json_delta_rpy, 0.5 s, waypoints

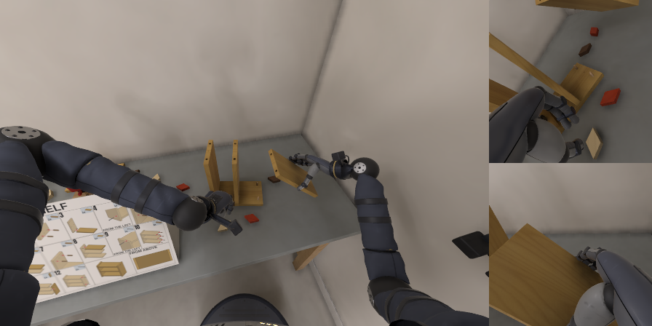R 548 -187 156, -8 69 -71, 99 14 2, 96, tips 14 -13 121, 21 117 117, 4 117 118, -13 117 116, -28 111 98. L 401 67 120, 0 0 -100, -93 38 0, 21, tips 15 -29 125, 24 -64 125, 6 -65 125, -10 -40 66, -21 -39 60. Base. Head 0 47. Camera 130 0 670, 68 0 -73, 0 -100 0

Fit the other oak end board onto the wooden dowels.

{"right": {"position": {"x": 14.5, "y": 41.3, "z": 35.8}, "rotation": {"roll": 21.3, "pitch": 2.4, "yaw": -2.1}, "thumb": {"thumb_x": 1.1, "thumb_y": 25.8, "thumb_z": 4.2}, "index": {"index_x": 0.3, "index_y": -12.1, "index_z": 4.6}, "middle": {"middle_x": 0.3, "middle_y": -7.7, "middle_z": 1.9}, "ring": {"ring_x": 0.0, "ring_y": -4.8, "ring_z": 1.8}, "little": {"little_x": 0.0, "little_y": 0.2, "little_z": -0.1}}, "left": {"position": {"x": -0.3, "y": 0.0, "z": 0.2}, "grip": 0.21, "thumb": {"thumb_x": -0.1, "thumb_y": 0.0, "thumb_z": 0.0}, "index": {"index_x": 0.0, "index_y": -0.1, "index_z": 0.0}, "middle": {"middle_x": 0.0, "middle_y": 0.4, "middle_z": 0.0}, "ring": {"ring_x": 0.0, "ring_y": 0.0, "ring_z": 0.1}, "little": {"little_x": 0.4, "little_y": 0.0, "little_z": 0.1}}, "base": {"forward": 0.2, "left": 0.0, "turn_left": 0.0}}
